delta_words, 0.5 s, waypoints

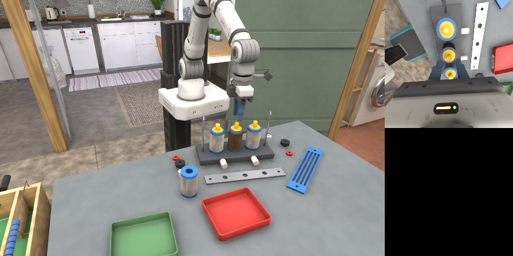R 165 405 776, -1 100 0, 16 0 -99, 34. Camera 583, 0 51 86, 100 0 0

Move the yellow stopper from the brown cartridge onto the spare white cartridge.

R right 1 down 36 tipaway 0
